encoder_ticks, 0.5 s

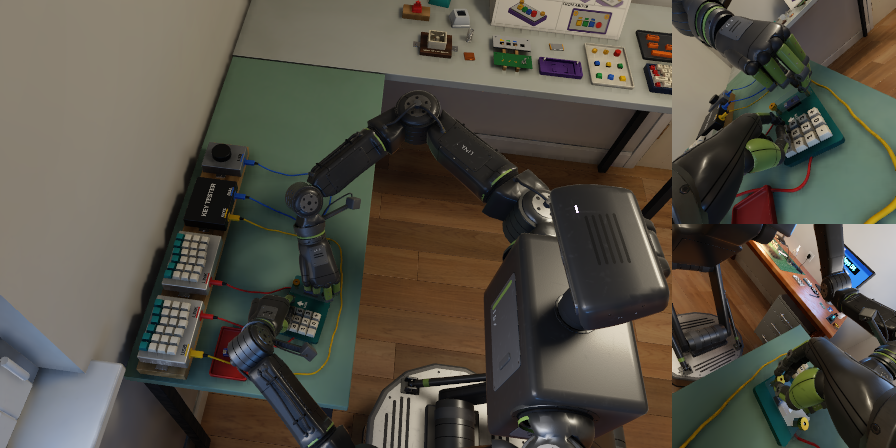R joints 94 47 -108 93 134 -66 -83, 416 -151 49, -4 5 -100, -41 91 6, 6, tips 15 37 123, 24 58 125, 6 58 125, -10 40 59, -21 39 54. L joints 55 6 -47 68 75 -78 -51, 508 -64 12, -1 -10 -99, 6 99 -10, 0, tips 33 -78 94, 29 -110 121, 6 -40 64, -10 -38 59, -22 -38 55. Torso joints 395. Base. Camera 379 390 1140, 3 -55 -84, -99 -12 4
3119,2580,817,3111,3573,1302,1101,6,15,37,123,24,58,125,6,58,125,-10,40,59,-21,39,54,2671,2114,1516,2823,2897,1160,1466,0,33,-78,94,29,-110,121,6,-40,64,-10,-38,59,-22,-38,55,395,0,0,2048

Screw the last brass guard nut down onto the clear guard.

3291,2698,612,3369,3277,1712,1785,0,16,49,119,22,49,122,6,50,122,-10,41,56,-21,41,52,2676,2108,1493,2820,2869,1152,1483,0,33,-79,94,27,-98,126,6,-40,64,-10,-38,59,-22,-38,54,391,0,0,2048
